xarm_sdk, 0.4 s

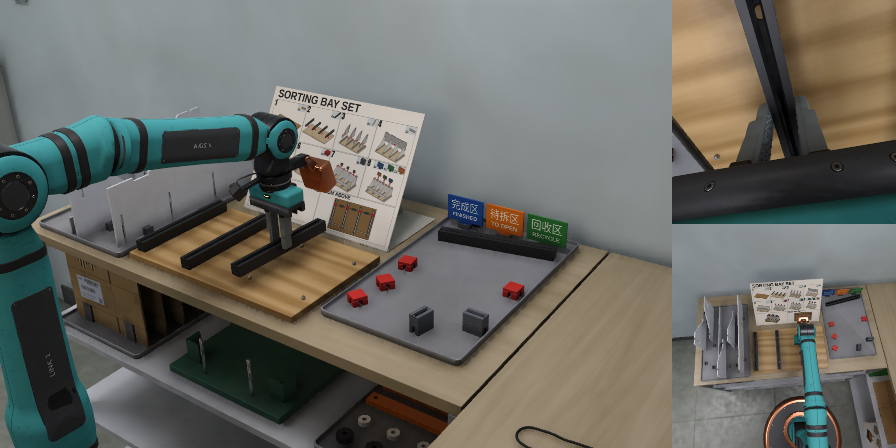R 572 -136 70, 0 -1 -100, 26 97 -1, 23. Base. Camera -685 -935 827, 79 42 -44, 45 -89 -5
arm.set_servo_cartesian([571.6, -136.0, 69.8, -179.6, 0.3, 165.0])
arm.set_gripper_position(178)
base.move(0.0, 0.0, 0.0)

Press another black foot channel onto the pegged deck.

arm.set_servo_cartesian([567.5, -123.7, 66.9, -180.1, 0.1, 168.3])
arm.set_gripper_position(3)
base.move(0.1, 0.1, 0.0)
